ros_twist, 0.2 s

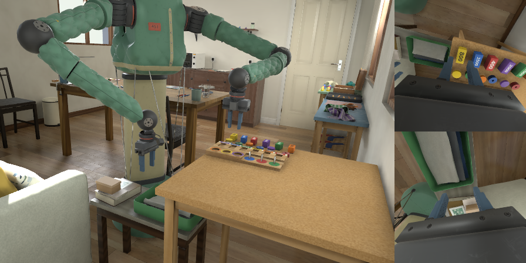R 567 -224 641, 0 0 -100, 56 -83 0, 60. L 692 135 827, 0 0 -100, 81 59 0, 33. Base. Camera 1693 -609 1151, -84 47 -28, 47 88 5

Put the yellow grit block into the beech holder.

right_twist: {linear: {x: 0.000, y: 0.000, z: 0.000}, angular: {x: 0.00, y: 0.00, z: 0.00}}
right_gripper: {position: 0.060}
left_twist: {linear: {x: -0.001, y: 0.002, z: -0.022}, angular: {x: 0.00, y: 0.00, z: 0.04}}
left_gripper: {position: 0.033}
cmd_vel: {linear: {x: 0.000, y: 0.000}, angular: {z: 0.00}}
